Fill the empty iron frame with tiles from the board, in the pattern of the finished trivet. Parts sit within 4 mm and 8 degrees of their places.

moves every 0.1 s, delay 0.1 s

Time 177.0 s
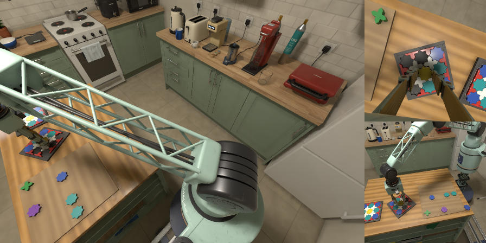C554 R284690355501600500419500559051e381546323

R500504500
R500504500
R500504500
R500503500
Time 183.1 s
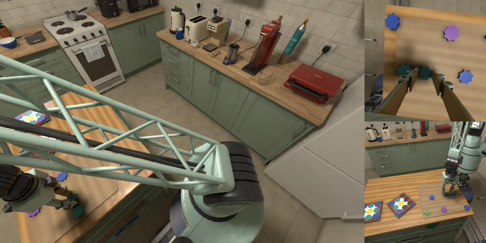C554 R361692276500600500435500576051e400497276

R484487513500499500500
R473490522499497499500
R465492528500496500500
R459495533500497500500
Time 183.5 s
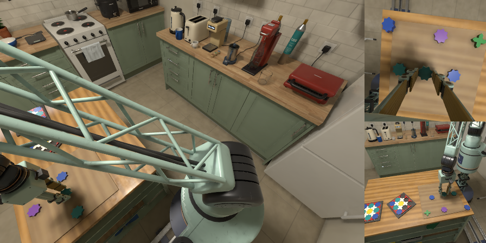C554 R353687282501600499433501574051e401494280

R458496534501497501500
R457496535501497502500
R457497535501496502500
R457499535501496502500
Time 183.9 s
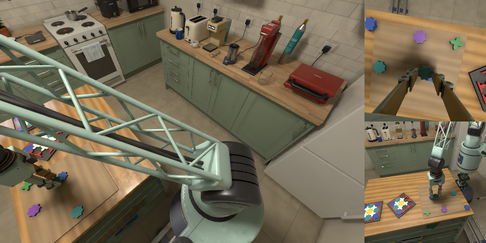C554 R336685297502600499430502571051e398500289

R457500535501497502500
R457500535501497502500
R456500535501496503500
R457501535501496502500
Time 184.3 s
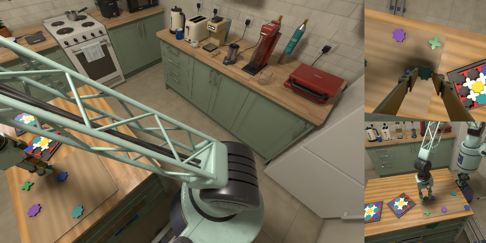C554 R318684311502600499426503567051e393509298

R457501535502497502500
R457502535502497502500
R457504534501497503500
R460504532501496503500
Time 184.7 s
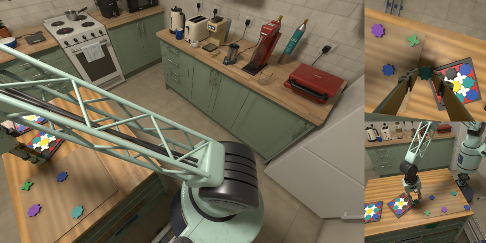C554 R300684326502600499422503563051e387522306

R464504529501496503500
R469504524
R475506520501498502500
R482507515
